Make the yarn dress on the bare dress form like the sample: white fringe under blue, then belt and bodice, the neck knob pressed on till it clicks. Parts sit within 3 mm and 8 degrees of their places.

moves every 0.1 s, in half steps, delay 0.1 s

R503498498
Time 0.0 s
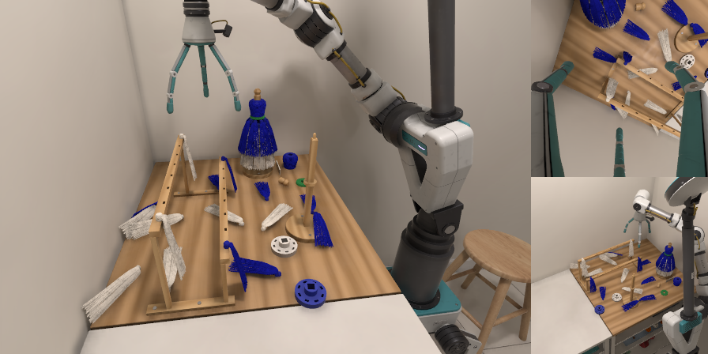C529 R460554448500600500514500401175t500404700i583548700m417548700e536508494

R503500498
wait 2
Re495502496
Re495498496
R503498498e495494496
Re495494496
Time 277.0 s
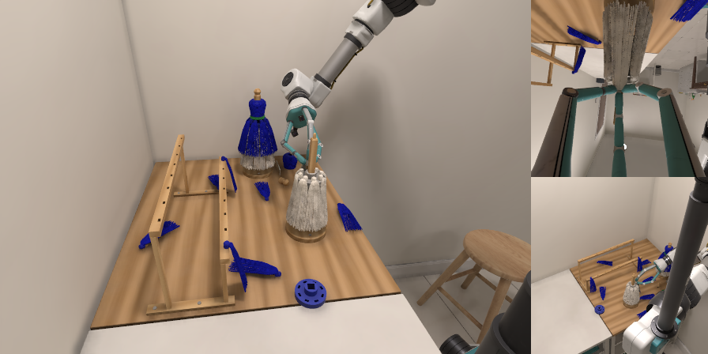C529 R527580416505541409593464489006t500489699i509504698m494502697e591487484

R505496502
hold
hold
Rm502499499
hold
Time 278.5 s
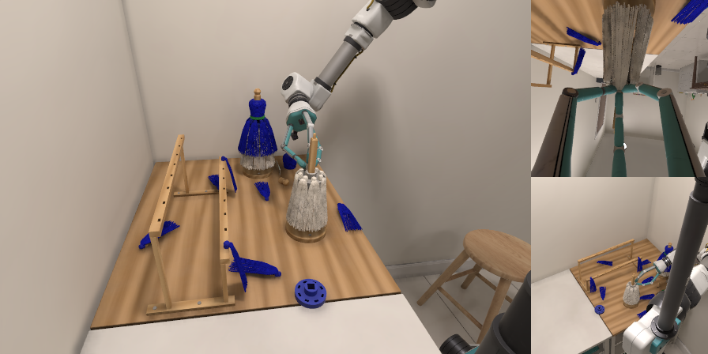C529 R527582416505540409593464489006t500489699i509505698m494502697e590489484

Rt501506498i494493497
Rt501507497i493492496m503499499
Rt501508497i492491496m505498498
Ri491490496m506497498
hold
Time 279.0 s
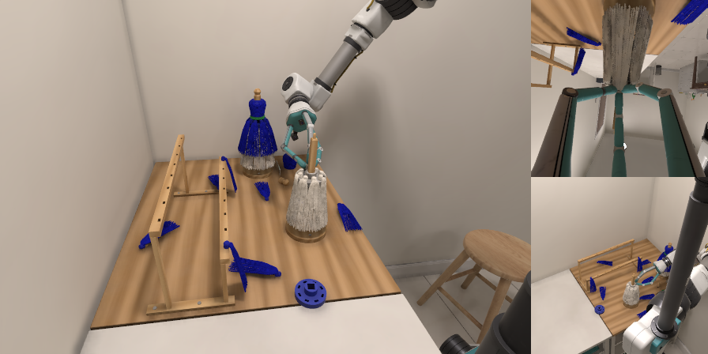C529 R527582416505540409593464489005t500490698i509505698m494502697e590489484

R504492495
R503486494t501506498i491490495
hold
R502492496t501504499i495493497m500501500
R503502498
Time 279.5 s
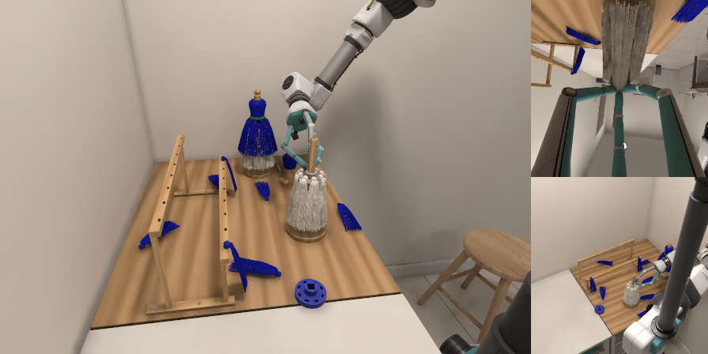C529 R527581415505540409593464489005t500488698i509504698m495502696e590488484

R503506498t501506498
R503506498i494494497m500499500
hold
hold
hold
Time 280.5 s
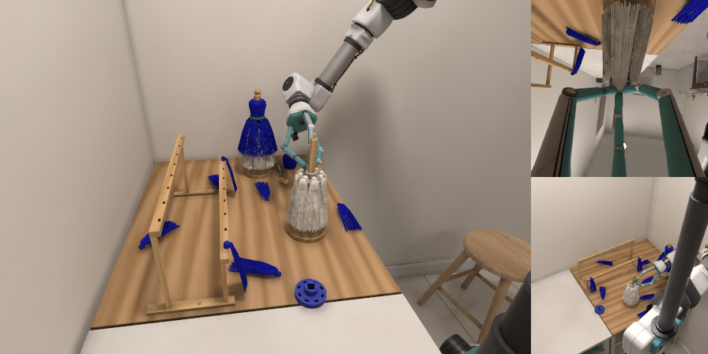C529 R527582415505540409593464489004t500490697i508504698m494502696e590489484

R502492503t501503499i495494497m501500500
R503502501i494494497
R502506499m500499500
hold
R503502498
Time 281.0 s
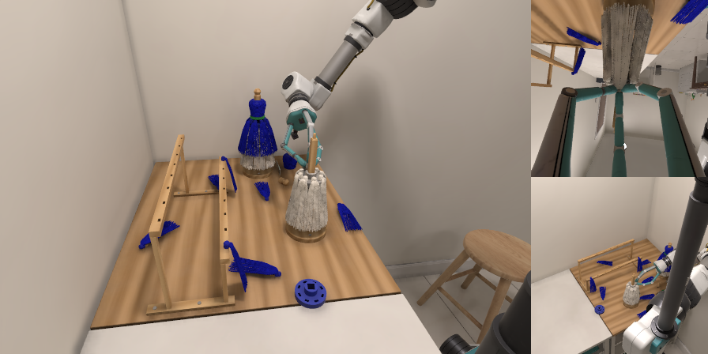C529 R527582416505540409593464489005t500489698i510504698m495502696e590489484

hold
hold
hold
R503500498
R503504498
hold
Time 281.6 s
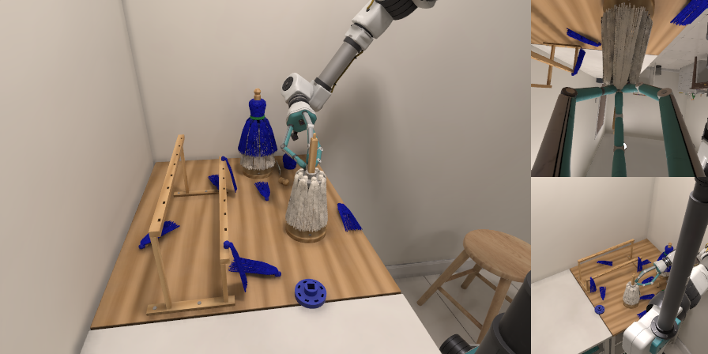C529 R527582416505540409593464489006t500488698i510504698m495502696e590489484

R502502499t500504499i496495498m500501500
Rt500501500i498498499m501500500
R503496501t500499500i501500500m499500500
R503494505t500499500i501501500m499500500
R502492512t500498500i501501500m498501500
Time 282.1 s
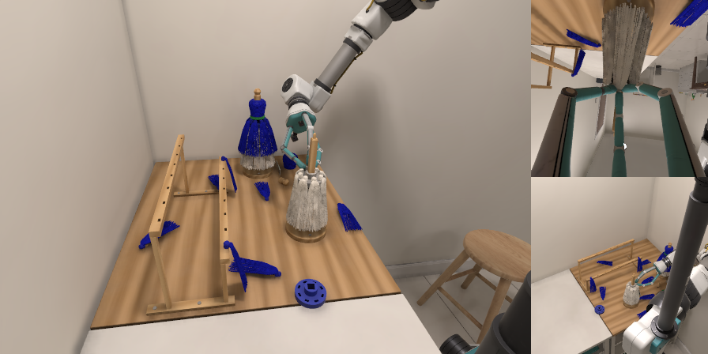C529 R527583416505540409593464489007t500487698i511505699m495502696e590490483

R502486524i501501500m498501500
R497478531503500501500t500498500m498501500
R472460523516496505500t500492500i507504500m490506501
R444442502532494507500t500487500i512507500m485510502
R423440461547490510500t500489501i511507501m486509502
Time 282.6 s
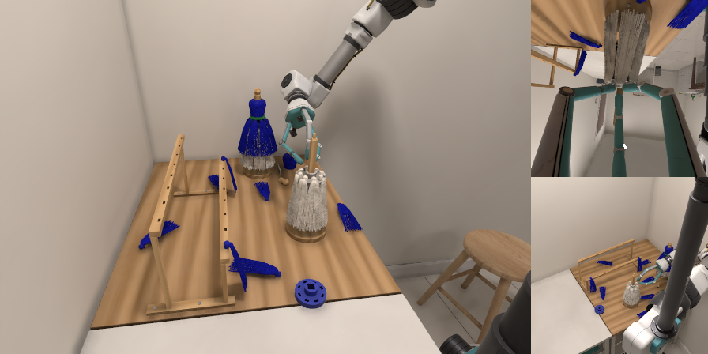C529 R526581421505542409593464489016t500483698i513507699m490504697e591488484

R418450420555488512500m492506502
R427470387559486515500
R437490368560486517500
R457514355561486514500m499500500e420510444
R477536345561488514500m499500500e407514429
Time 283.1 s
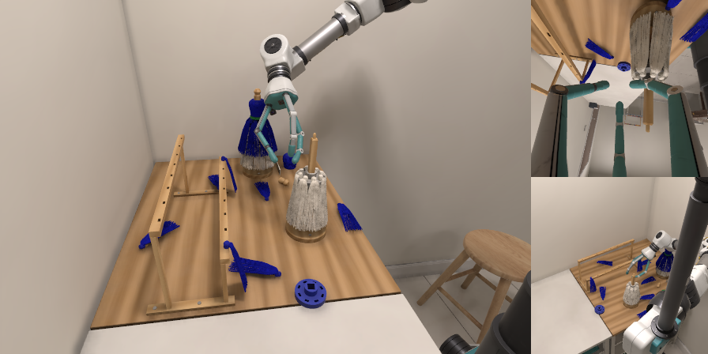C529 R512575407507571430596477487043t500472699i524514700m476514699e585485481

R502554342562488513500
R524570344561490511500
R545582348561494511500
R557590353559496510500
R562596362556498510500
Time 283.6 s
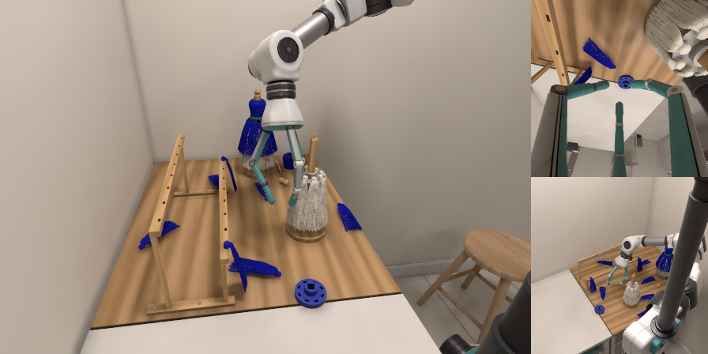C529 R512588379506593465599489488043t500472699i524514700m476514699e566488464

R561600376551498508500
R551594400541498507500e429536351
R539584427531498506500
R526556457
R514530480
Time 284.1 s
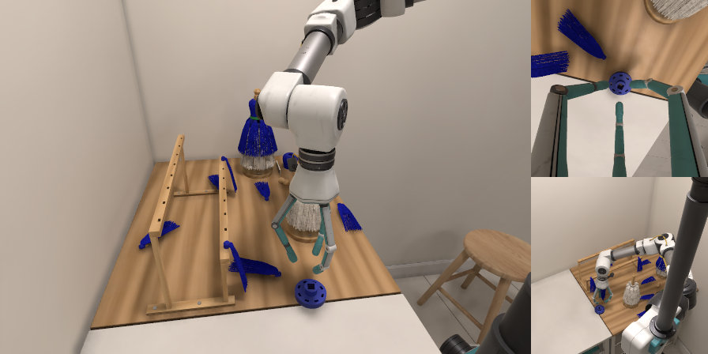C529 R523609357501600498599499488043t500472699i524514700m476514699e549496432

hold
hold
hold
hold
R501518497501502502500
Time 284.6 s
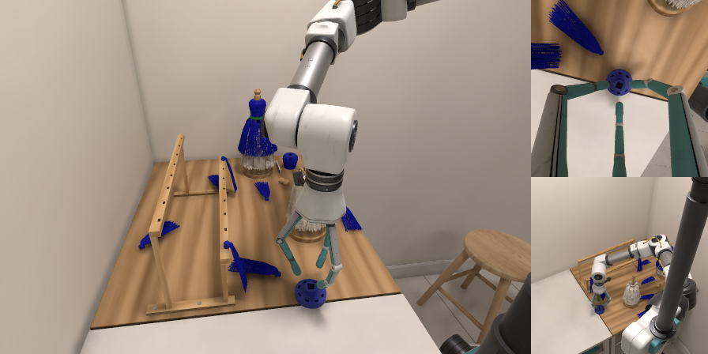C529 R524612356500600500599500488043t500472699i524514700m476514699e548496430

R501536497
R501550497
R501548497t500502500i498499500m502499500
R501540497t500503499i495498499m504498499
R502528499t500508498i489494497m511494497
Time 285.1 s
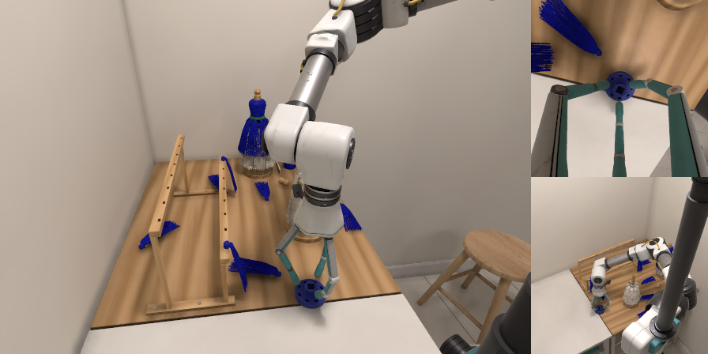C529 R523619355500600500599500487041t500473699i523513700m477513699e549500428

Rt500501500i498499500m502499500
Rt500506499i493496498m507496498
Rt500497502i505503502m495503502
Rt500500501i500500501m500500501
Rt500502501i499499501m501499501
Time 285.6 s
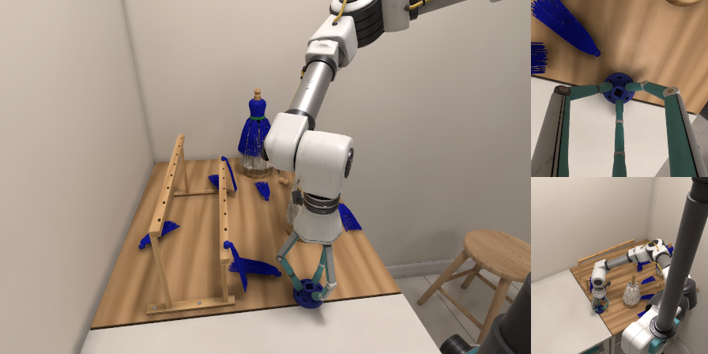C529 R523622355500600500599500487030t500477699i518511699m482511699e549502427

Rt500505500m504498500
Rt500505500i497498500m503498500
Rt500503499i496498499m504498499
Rt500508497i489493496m511493496
Rt500513495i482489493m518489493
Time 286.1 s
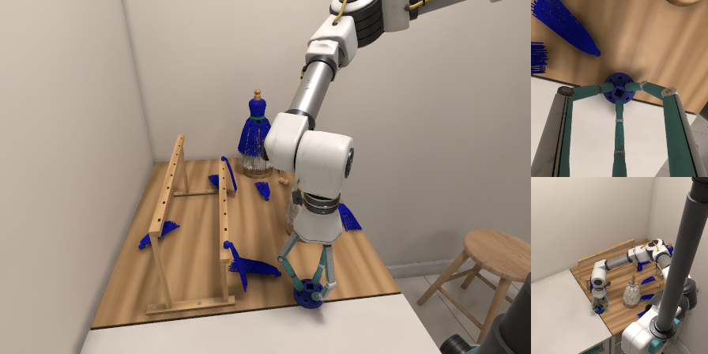C529 R523622355500600500599501487024t500481699i515509699m484509699e549502427

Rt500513495
Ri483490493
R502488499
R502476499
R502458499
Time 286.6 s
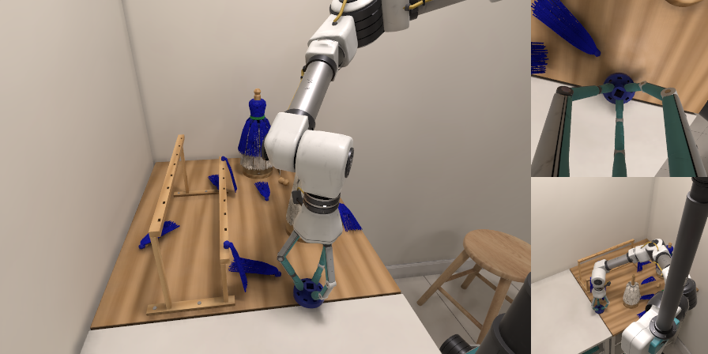C529 R523622355500600500599501487021t500482698i514508699m485509699e549502427

R503448498
R504456500
hold
hold
hold
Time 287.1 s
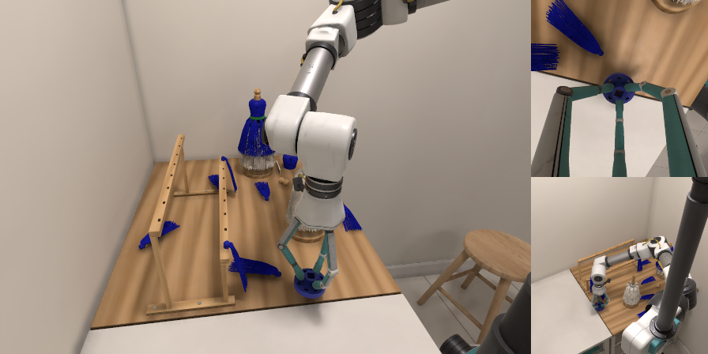C529 R523614356499600500599501487021t500482698i514508699m485509699e548498429

hold
R504466516500514500500
R505434534500530500500
R507396556500546500500e518440580
R510372570500558500500
R512358578499566498500
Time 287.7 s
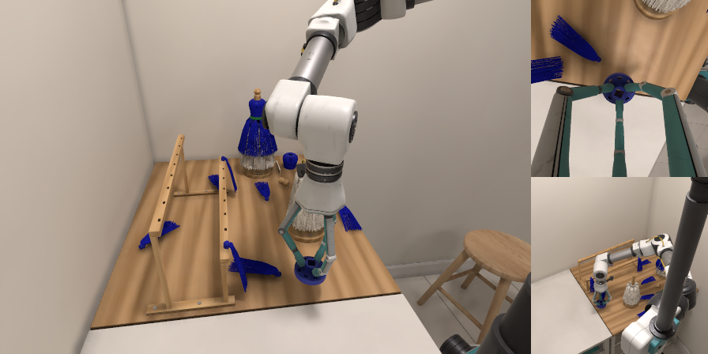C529 R523607360499600500597501475021t500482698i514508699m485509699e550494435

R513354580499570498500
R512352583499572498500t500511497m518489493
R512350583499572498500
R512350585499572498500
R513352587499572498500
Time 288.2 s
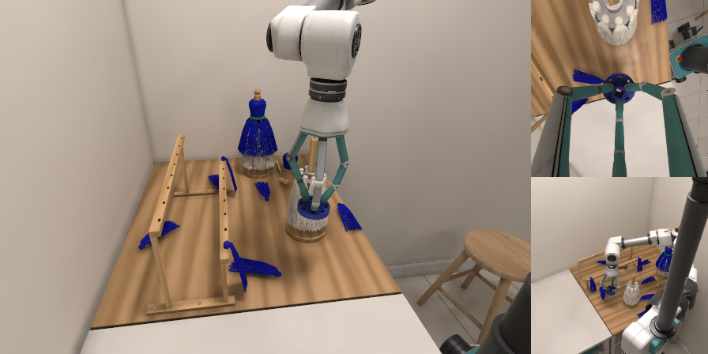C529 R525576377499600499572500430021t500482698i514508699m485508699e560479459

R513358592501572497500
R514370598501574497500
R515398607500574496500
R515432611498570497500
R513474596499556498500
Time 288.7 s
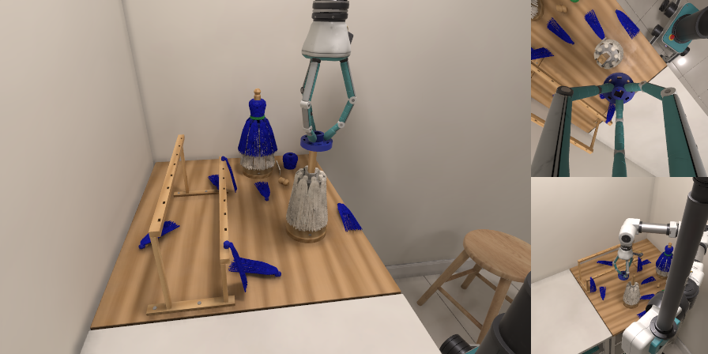C529 R527552395500600498534498406021t500482698i514508699m485508699e572474472

R511504572499540498500
R508514542500524500500
hold
hold
hold
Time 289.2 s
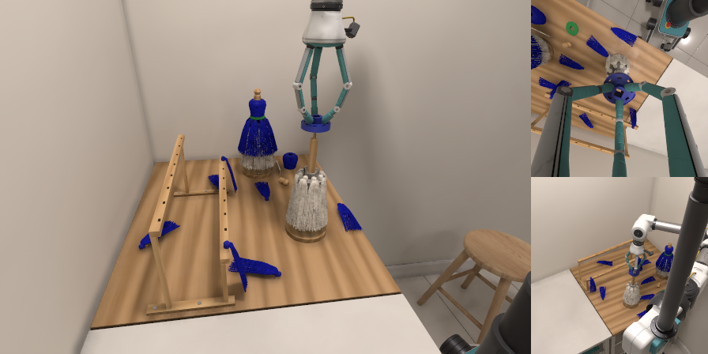C529 R528551409500600497507497400021t500482698i514508699m485508699e583474480

hold
R505512497
R504524495502500499500
R504532495
R502530496
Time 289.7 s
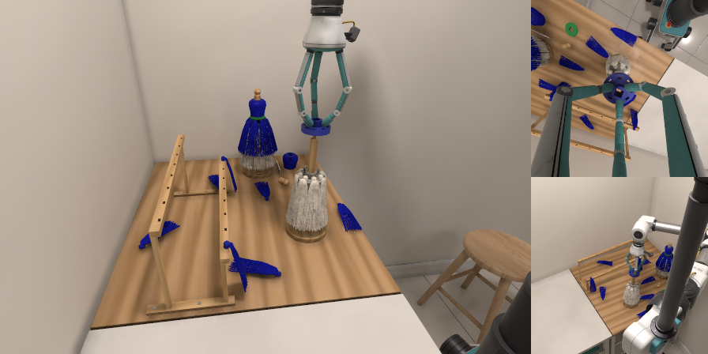C529 R528553409500600498506498400021t500482698i514508699m485508699e583474480

R502526499
R504522500
R504516500
hold
hold
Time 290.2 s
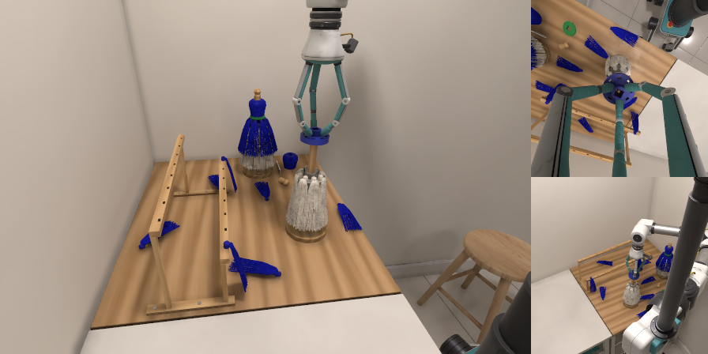C529 R528558408500600498506498400021t500482698i514508699m485508699e582475480

hold
hold
R504518500499500503500
R504542500i482491493m518489492
R504562500e497506499
R503572501e494504497
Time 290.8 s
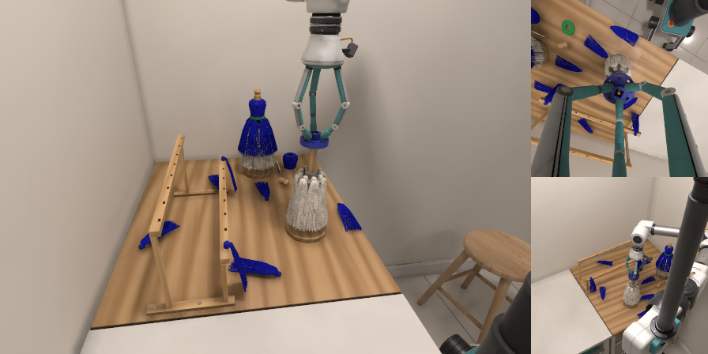C529 R528561409500600498506498400021t500482698i514508699m485508699e582475480

R503572501
R503568501
R504554500
R504540500
R504524500
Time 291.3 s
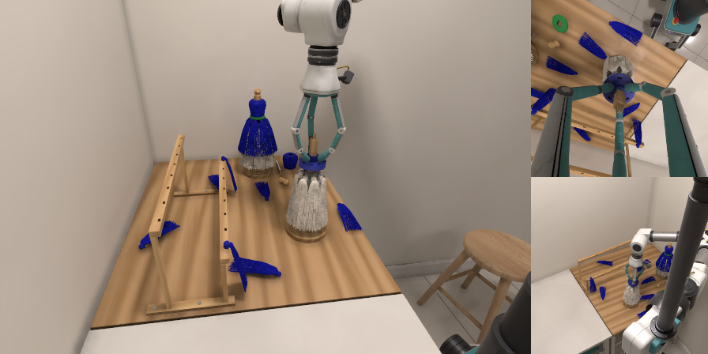C529 R528575409500600497506497400021t500482698i514508699m485509698e580477478

hold
hold
hold
hold
Rt500508498i487493495m514491494
